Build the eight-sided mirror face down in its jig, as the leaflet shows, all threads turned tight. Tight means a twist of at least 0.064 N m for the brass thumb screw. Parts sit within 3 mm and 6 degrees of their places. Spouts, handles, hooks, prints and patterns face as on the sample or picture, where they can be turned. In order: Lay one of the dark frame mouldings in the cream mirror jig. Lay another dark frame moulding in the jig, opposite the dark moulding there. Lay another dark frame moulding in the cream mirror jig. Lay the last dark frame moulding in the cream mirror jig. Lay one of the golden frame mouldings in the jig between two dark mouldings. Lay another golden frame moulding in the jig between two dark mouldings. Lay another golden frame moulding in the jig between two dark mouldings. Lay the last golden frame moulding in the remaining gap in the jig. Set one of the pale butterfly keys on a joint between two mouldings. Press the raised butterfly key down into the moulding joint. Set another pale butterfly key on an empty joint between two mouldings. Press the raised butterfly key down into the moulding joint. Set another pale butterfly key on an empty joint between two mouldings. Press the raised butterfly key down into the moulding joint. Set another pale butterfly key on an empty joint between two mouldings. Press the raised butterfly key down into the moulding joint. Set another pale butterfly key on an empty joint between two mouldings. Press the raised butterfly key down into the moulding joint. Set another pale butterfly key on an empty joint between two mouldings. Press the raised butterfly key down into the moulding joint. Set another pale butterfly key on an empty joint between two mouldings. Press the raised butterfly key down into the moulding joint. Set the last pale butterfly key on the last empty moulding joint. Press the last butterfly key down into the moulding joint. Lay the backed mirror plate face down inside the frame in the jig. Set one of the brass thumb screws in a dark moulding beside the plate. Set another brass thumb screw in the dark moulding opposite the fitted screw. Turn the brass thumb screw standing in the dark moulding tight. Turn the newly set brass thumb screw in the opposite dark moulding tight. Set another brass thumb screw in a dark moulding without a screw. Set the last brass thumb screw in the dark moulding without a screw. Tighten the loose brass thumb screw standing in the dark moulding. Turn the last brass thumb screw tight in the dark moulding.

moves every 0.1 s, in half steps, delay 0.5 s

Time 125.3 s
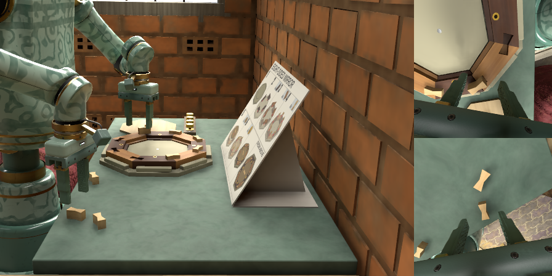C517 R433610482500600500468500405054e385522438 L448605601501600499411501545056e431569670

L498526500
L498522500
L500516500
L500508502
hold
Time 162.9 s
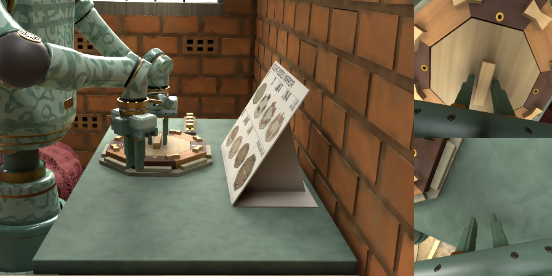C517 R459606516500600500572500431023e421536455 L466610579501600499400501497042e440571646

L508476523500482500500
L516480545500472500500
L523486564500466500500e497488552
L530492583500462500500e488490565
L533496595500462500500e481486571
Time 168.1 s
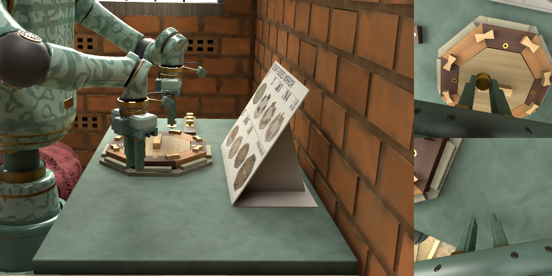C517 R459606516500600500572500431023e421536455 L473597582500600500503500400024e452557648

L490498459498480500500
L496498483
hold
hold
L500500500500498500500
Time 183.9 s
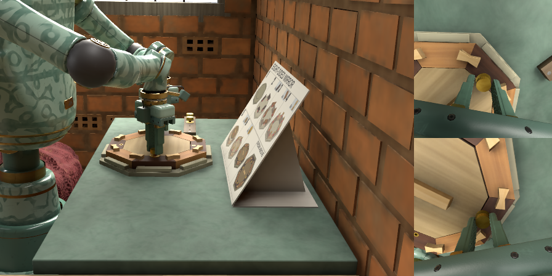C517 R466610554500600499561499421024e443541487 L464609604501600499576500565031e436563671

R498500500500614500500 L500498500500386500500
R498500500500614500500 L498500500500386500500
R498500500500614500500 L500500500500386500500
R498500500500614500500 L500498500500386500500e500500502
R500500500500614500500 L498498500500386500500
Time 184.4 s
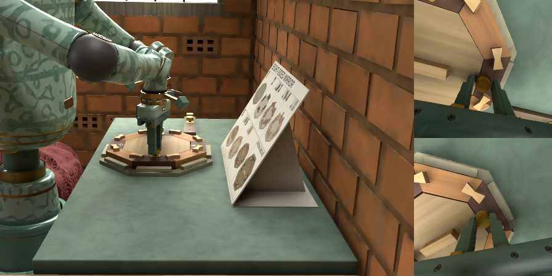C517 R466610554500600500453500412024e444539487 L464609604501600499471501596031e438561672

R500500500500614500500 L498500499500386500500
R498500500500614500500 L500500500500386500500
R498500500500614500500 L500498500500386500500e502496501
R498500500500614500500 L500498500500386500500
R498500500500614500500e500498502 L498500499500386500500
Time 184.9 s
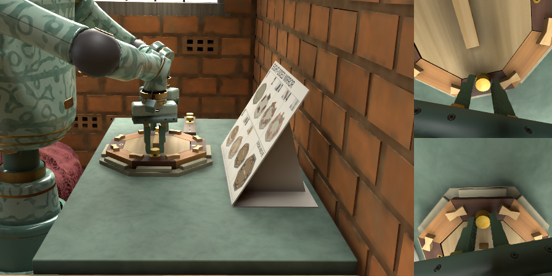C517 R466610554500600500400500496024e445536487 L464608604501600499403501523031e439560672

R498500500500614500500 L498500500500386500500
R498500500500614500500 L498498500500386498500e500498502
R498500500500612500500 L500498500500386498500
R498500500500614500500 L500498500498386500500
R498500500502614500500 L500498500498386500500
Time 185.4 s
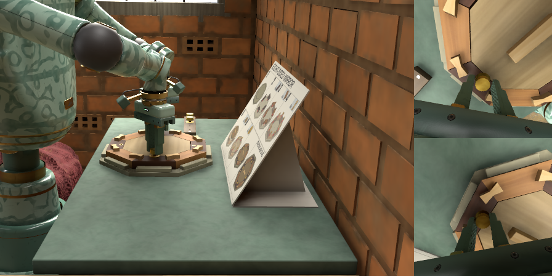C517 R466610554500600499446501584024e446534488 L464609604501600499431500428031e440559673

R498500500502614500500 L498500500500386500500e500500502
R498500500500608502500 L498500500500394500500
R498500500500568502500 L498498500500432500500
R498500500500526500500 L500498500
L500500500500496500500
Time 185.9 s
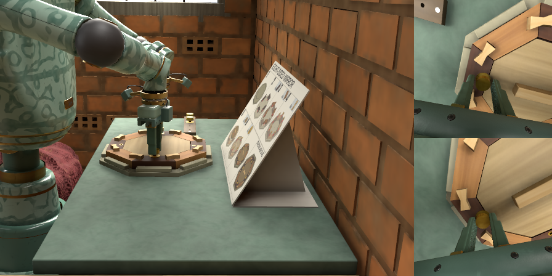C517 R466610554501600499545501589024e447531488 L464608604501600499527499404031e441557673

hold
R498500500500492500510 L498498500500504500488
R498500500500456500507 L498498500500526500500
R500500500500416500500 L500498500500554500500
R500498500500394500500 L500498500500584500500
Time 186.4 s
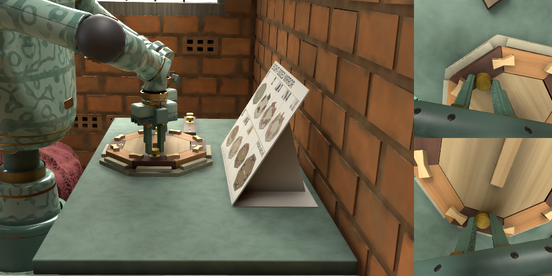C517 R466610554500600499583500555024e448530489 L464608604501600499571499430031e441557673

R500498500502386500500 L500498500500604500492e494508500
R500498500502386500500 L500498500500612500500
R500500500500386500500 L498498500500614500500
R500500500500386500500 L498498499500614500500
R500500500500386500500 L498498499500614500500e495506497
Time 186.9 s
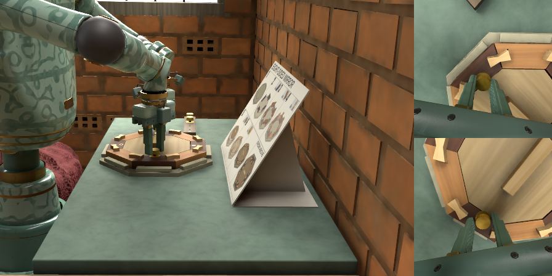C517 R466610554500600499555501584031e448531489 L464608604501600499550499413024e441557673

R500498498500386498500 L500498498500614500500
R498500500500386498500 L500498500500614500500
R498500500500386500500 L498498500500614500500
R500498500500386500500 L498498500500614500500e495508497
R500498500500386500500 L498498500502614500500
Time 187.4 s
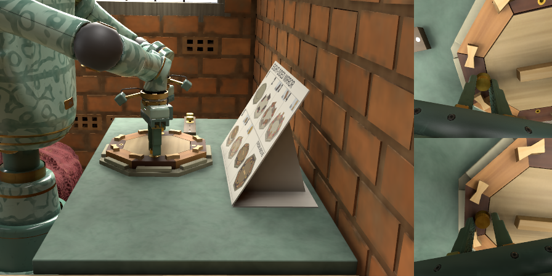C517 R466610555500600500446500584031e446534488 L464609604501600499443500418024e440559673

R498500500500386500500 L498498499500614500500
R500500500500386500500 L498498499500614500500
R500498498500386498500 L498500500500614500500e495508497
R500498498500386498500 L498498500500614500500
R498500500500386500500 L498498500500614500500
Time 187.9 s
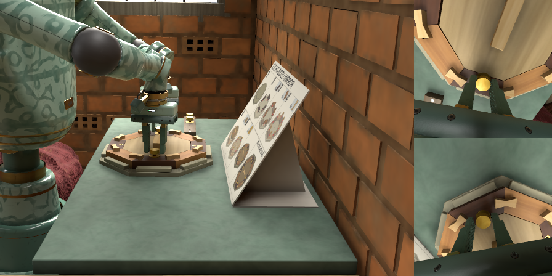C517 R466610555500600500400500506031e445536487 L464609604501600499400501497024e439560673

R498500500500386500500 L498500500502614500500e495506497
R498498500500386500500 L498500500502614500500
R500498498500386500500 L498498500500614500500
R500500500500386500500 L498500500500614500500e496506499
R500500500500386500500 L498500500500614500500
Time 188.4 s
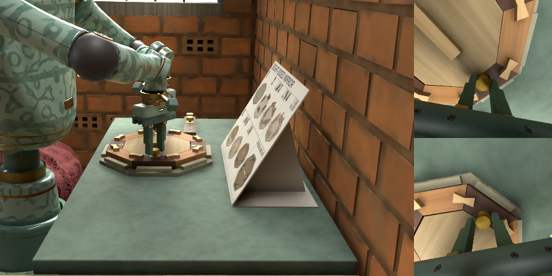C517 R466610554500600499453499412031e444539487 L464609604501600499456502590024e438561672

R498498500500386500500 L498498500500614500500
R498498500500386500500 L498498500500614500500e495506497
R498498500500394500500 L498500500502614500500
R500500500500432500500 L498500500502614500500
R500500500 L500498502500608500500e493506498
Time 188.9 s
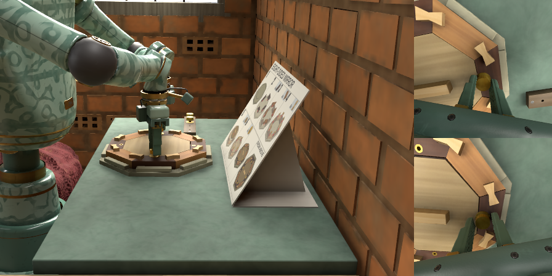C517 R466610554500600499553499415031e443541487 L464609604501600499555501583024e437563672

R498500500500496500500 L500498502500570500500
R498498500
hold
hold
hold
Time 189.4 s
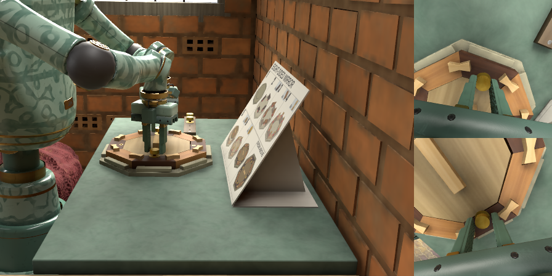C517 R466610554500600499596500471031e443542487 L464609604501600499600499496024e436564671

hold
hold
L499498502
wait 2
R498500500500500500488 L499498502500474500510
R498500500500506500500 L499498502500444500507
R500500500500544500500 L498498500500416500500
R498500500502586500500 L500498498500396500500
R498500500502610500492 L500498500500386500500e504498499
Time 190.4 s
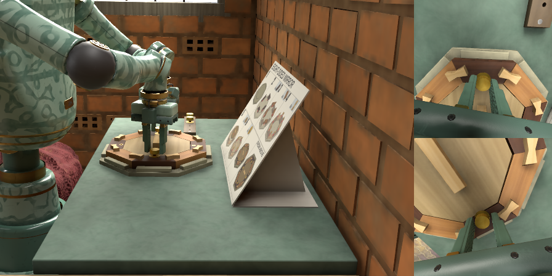C517 R466610554500600499596500471031e443542487 L464609604501600499599499485024e435564671

R498500500500614500500 L500500500500386500500
R498500500500614500500 L498500500500386500500
R498500500500614500500 L500498500500386500500
R500500500500614500500 L498498500500386500500e502496501
R498500500500614500500 L498500500500386500500
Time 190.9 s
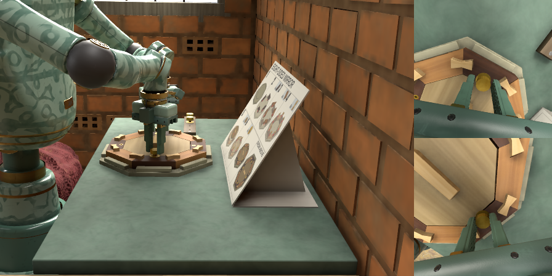C517 R466610554500600500576500435024e443541487 L465608604501600499587500549031e436563672

R498500500500614500500 L498500500500386500500
R498500500500614502500 L500498500500386500500
R500500500500614502500 L500498500500386500500e502498500
R500500500500614500500 L500498498500386500500
R500500500500614500500 L498500499500386500500
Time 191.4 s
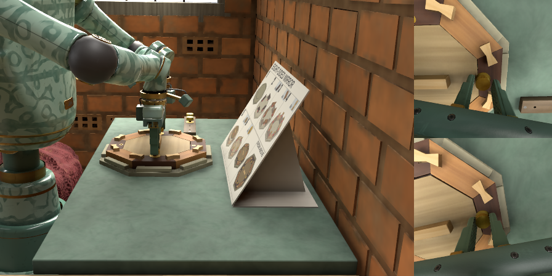C517 R466610554500600499482499402024e444539487 L464608604501600499501501600031e437562672

R500500500500612500500e502496501 L500500500500386500500
R498500500500614500500 L500500500500386500500
R498500500500614500500 L500498500500386500500e500498502
R498500500500614500500 L500498500498386500500
R498500500500614500500 L498498500498388500500
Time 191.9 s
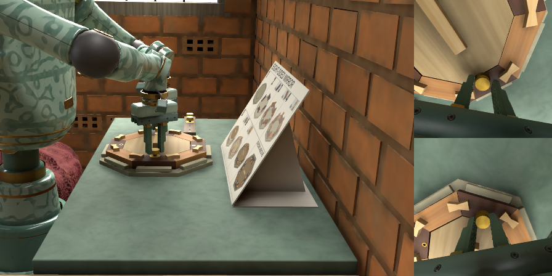C517 R466610554500600499406500466024e445536487 L464608604501600499414501552031e439560673

R498500500500614500500 L500498500500386500500
R498500500500614500500 L498500500500386500500e502498500
R498500500500614500500 L500500500500386500500
R498500500500614500500 L498498500500386500500
R500500500500614500500 L500498500500384500500
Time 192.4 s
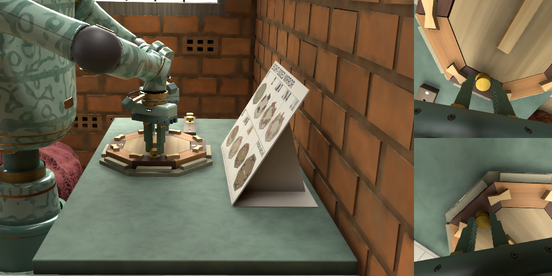C517 R466610554500600499423501564024e446534488 L465608604501600499412500452031e439559673

R500500500500614500500 L500498500500386500500e500498502
R498500500500614500500 L500500500500386500500
R498500500502608500500 L498500500500394500500
R498500500502568500500 L498500500500432498500
R498500500500526500500 L500498500500474498500
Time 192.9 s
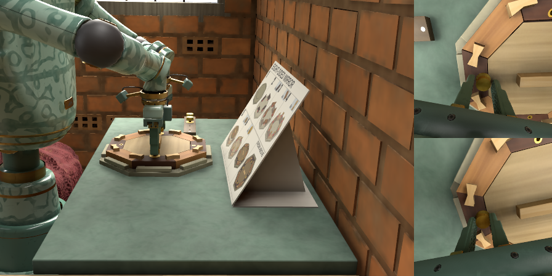C517 R466610554500600499517501599024e447531488 L464608604501600499497499400031e441557673

hold
hold
hold
hold
L498500499
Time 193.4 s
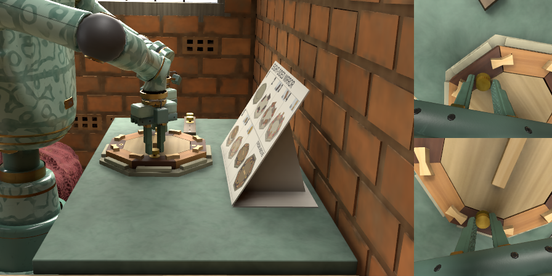C517 R466610554500600499583500555024e448529489 L464608604501600499571499430031e441557674

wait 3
R500500500500454502510e497510497 L498500500500526500488
R500500500500410502507 L498500500500556500500
R500498500500390500500 L500498500500584500500e496506499
R498498500502386500500 L500500500500602500500
R498498500502386500500 L500500500500612500492
R500500500500386498500 L498500500502614500500e497506497
